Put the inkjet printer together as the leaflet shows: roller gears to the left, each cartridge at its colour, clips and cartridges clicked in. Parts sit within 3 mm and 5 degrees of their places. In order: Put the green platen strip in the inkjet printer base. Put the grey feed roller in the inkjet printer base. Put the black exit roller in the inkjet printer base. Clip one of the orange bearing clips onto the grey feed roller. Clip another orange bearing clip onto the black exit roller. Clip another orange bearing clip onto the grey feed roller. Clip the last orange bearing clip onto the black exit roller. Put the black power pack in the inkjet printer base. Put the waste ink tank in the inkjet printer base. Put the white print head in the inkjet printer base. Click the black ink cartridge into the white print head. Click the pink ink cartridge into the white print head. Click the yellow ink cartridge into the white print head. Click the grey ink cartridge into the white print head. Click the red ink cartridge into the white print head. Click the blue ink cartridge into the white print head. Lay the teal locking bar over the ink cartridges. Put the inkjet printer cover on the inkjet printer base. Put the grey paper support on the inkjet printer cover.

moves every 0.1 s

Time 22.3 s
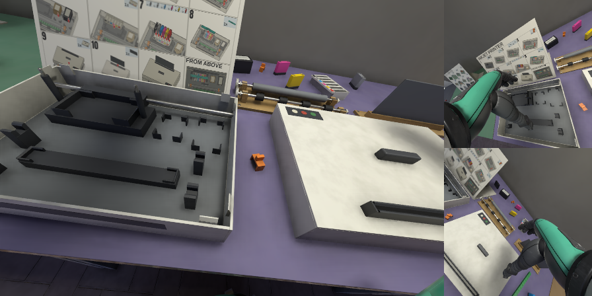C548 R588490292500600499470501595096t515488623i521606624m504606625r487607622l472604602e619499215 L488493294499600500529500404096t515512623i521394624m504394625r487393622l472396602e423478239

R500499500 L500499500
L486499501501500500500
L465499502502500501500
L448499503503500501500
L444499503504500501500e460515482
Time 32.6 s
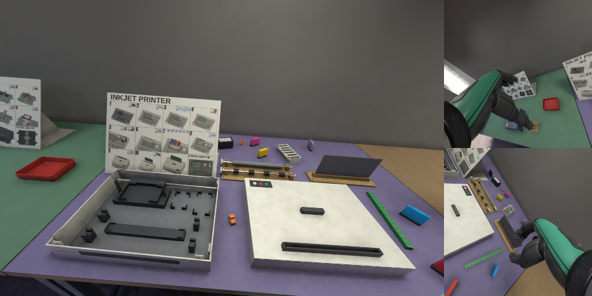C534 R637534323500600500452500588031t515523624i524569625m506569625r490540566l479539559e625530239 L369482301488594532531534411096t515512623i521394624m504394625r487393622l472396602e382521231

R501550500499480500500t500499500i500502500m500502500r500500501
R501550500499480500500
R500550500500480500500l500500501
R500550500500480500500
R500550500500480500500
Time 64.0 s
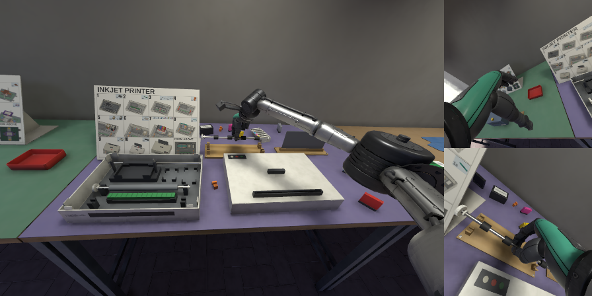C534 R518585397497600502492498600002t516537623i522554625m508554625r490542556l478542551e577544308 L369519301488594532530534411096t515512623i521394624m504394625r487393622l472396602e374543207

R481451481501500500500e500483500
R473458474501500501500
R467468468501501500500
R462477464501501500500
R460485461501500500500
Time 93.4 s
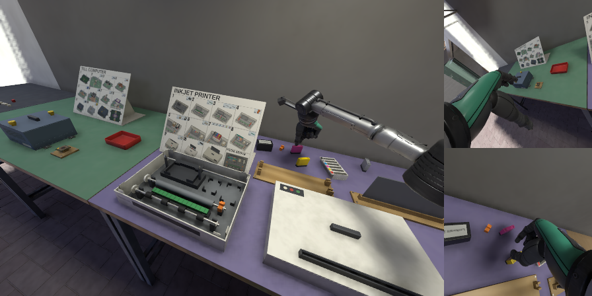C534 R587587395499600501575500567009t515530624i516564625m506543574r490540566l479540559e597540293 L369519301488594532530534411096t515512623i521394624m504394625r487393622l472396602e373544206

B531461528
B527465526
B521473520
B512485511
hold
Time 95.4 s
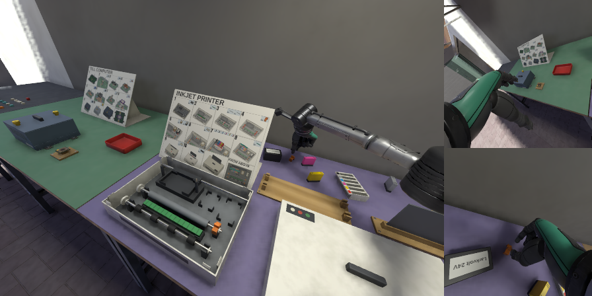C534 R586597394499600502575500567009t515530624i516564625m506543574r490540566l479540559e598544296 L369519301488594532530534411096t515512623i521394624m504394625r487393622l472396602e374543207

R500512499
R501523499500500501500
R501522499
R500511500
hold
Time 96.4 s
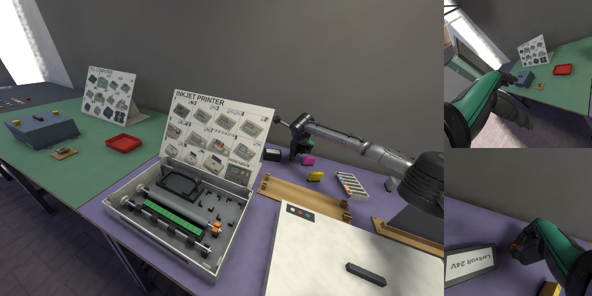C534 R586605394498600502575500566004t515533624i516560625m506543574r490540566l479540559e597546296 L369519301488594532530534411096t515512623i521394624m504394625r487393622l472396602e374543207

Rt500503500i500496500
Rt500503500i500496500
Ri501495500
Rt500501500i500498499
Rt500504499i501494498m500500499r500500499l500500499
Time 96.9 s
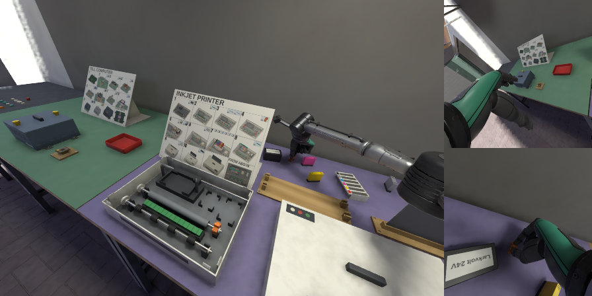C534 R586605394498600502575500566000t515535624i516557625m506543574r490540566l479540559e598546296 L369519301488594532530534411096t515512623i521394624m504394625r487393622l472396602e374544207

Rt501505498m500500497r500500497l500500498
Ri501495498
Rt500506498i501494498m500500497r500500497l500500498
Rt500507498i501493498m500500497r500500497l501501498
Rt500508498i501492498m500500497l501501498
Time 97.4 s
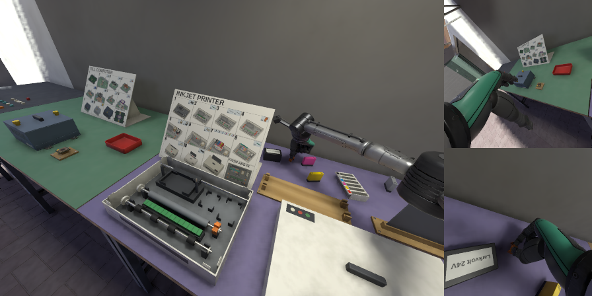C534 R586605394498600502575500566000t515537623i516554625m506543570r490540562l479540556e598546296 L369519301488594532530534411096t515512623i521394624m504394625r487393622l472396602e374543207

R500491500500497500500t501509497i502492497m500500497r500500497l501501498
R500476500500491500500t501510497i502491496m500500497r500500497l500500498
R500464500500486500500t501511497m500500497l500500498
R501461499500483500500m500500497r500501498l500500498
R500463498500481500500
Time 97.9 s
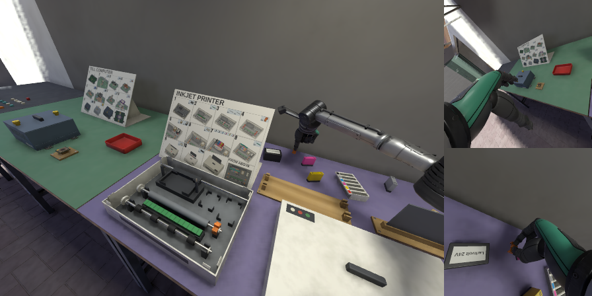C534 R586592394498600501559500581000t515538624i517554624m506544565r491540558l479541553e601543293 L369519301488594532530534411096t515512623i521394624m504394625r487393622l472396602e374543207

R498464496499480500500i501490497m500501498r499501498l500501498e511488490
R495465495499481500500
R494465493500481501500
R491468490500481501500t502509497m500501499r500502499
R489469486500481500500
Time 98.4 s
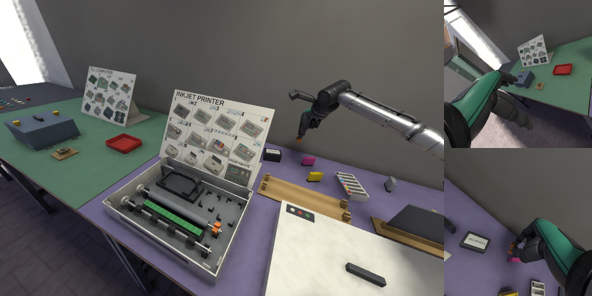C534 R584576391497600500531500595000t515538624i517554625m506545563r490541556l478542551e607539288 L369519301488594532530534411096t515512623i521394624m504394625r487393622l472396602e374544207

R485473483500481500500
R483476481500481500500
R481480479499481501500
R479484477499480501500
R478488476499480500500
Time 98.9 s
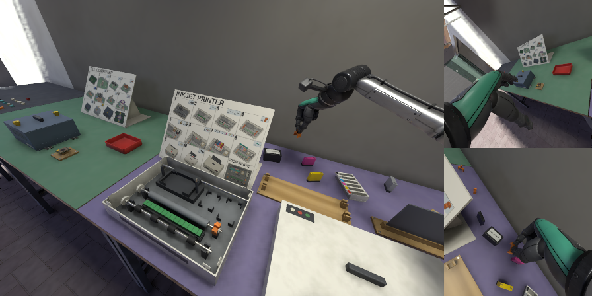C534 R573564380498600500493500600000t515538624i517554625m506545563r490543556l478542551e611537282 L369519301488594532530534411096t515512623i521394624m504394625r487393622l472396602e374544207

R478492475499481500500
R477495474499481501500
R477497474499481501500
R477498474499481500500
R477499474499481500500
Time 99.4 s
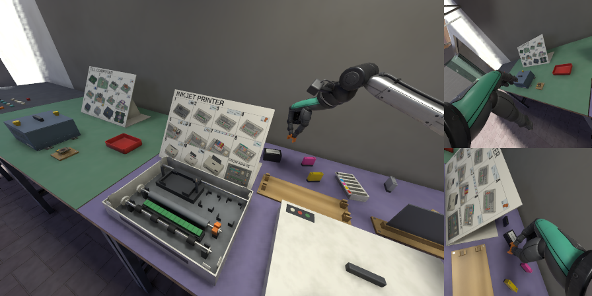C534 R561562366499600498460501592000t515538624i517554625m506545563r490543556l478542551e615537277 L369519301488594532530534411096t515512623i521394624m504394625r487393622l472396602e374544207

R476500474499481501500
R477499475500481501500
R477499475500481500500
R477499474499480500500
R476500474499480500500
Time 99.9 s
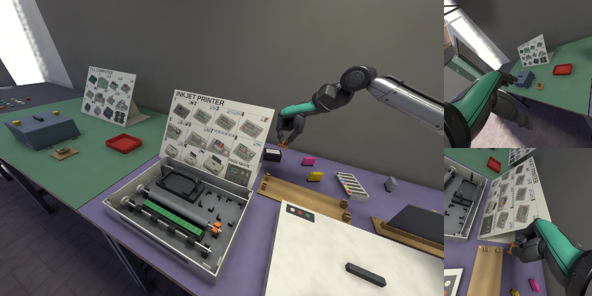C534 R549562353499600498431501572000t515538624i517554625m506545563r490543556l478542551e616537274 L369519301488594532530534411096t515512623i521394624m504394625r487393622l472396602e374544207

R476499474499481501500
R477499474499481501500
R477499474499481500500
R476499474500481500500
R476499474500481500500
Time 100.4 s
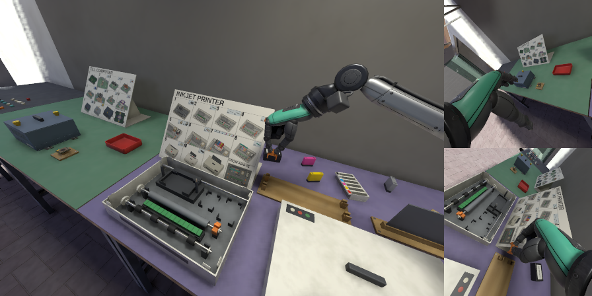C534 R537562339500600498410501545000t515538624i517554625m506545563r490543556l478542551e616537275 L369519301488594532530534411096t515512623i521394624m504394625r487393622l472396602e374544207

R477499474499481500500
R477499474499481500500
R476499475499481500500e496497510
R476499474499480500500
R477498474500480500500
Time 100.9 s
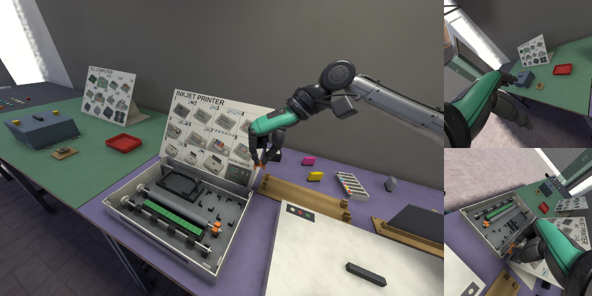C534 R526562327501600497401502515000t515538624i517554625m506545563r490543556l478542551e613536279 L369519301488594532530534411096t515512623i521394624m504394625r487393622l472396602e374543207

R477499474500481500500
R477499474500481501500
R476500474499481500500
R476500474499481500500
R476501475500481500500
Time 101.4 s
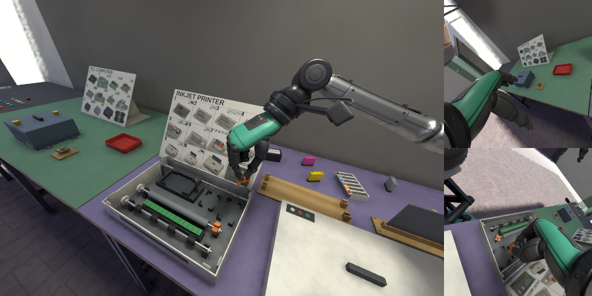C534 R513562312502600497403501476000t515538624i517554625m506545563r490543556l478542551e607536287 L369519301488594532530534411096t515512623i521394624m504394625r487393622l472396602e374543207

R477504474500481500500
R478507474499481500500
R478511475499481500500
R479514477500481500500e482503516
R481518479500481500500e481504515
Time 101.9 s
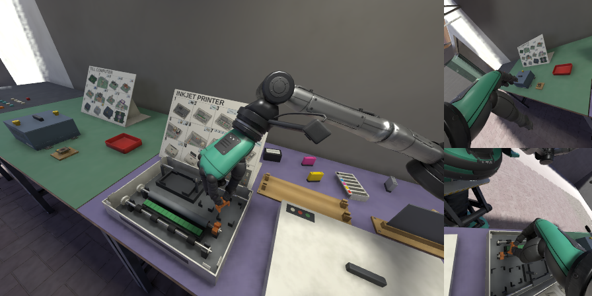C534 R501568300503600498417502445000t515538624i517554625m506545563r490543556l478542551e598538296 L369519301488594532530534411096t515512623i521394624m504394625r487393622l472396602e374544207

R483522481500481501500e480507514
R486526484500481500500
R489529488500481500500t503509497i501490496
R492531491500481500500
R494532494500481500500
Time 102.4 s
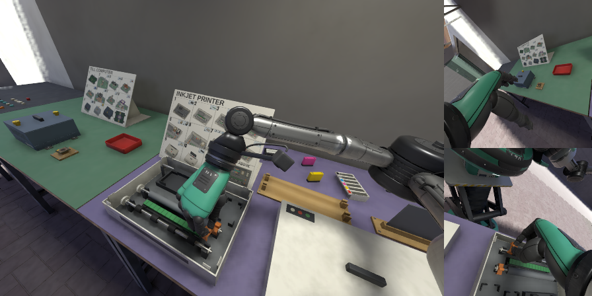C534 R495583293503600499440501420000t516537624i516553625m506545563r490543556l478542551e588543303 L369519301488594532531534411096t515512623i521394624m504394625r487393622l472396602e374544207

R497530496500483500500
R499524498500488500500
R500515499500494500500e496504502
R500506500
hold
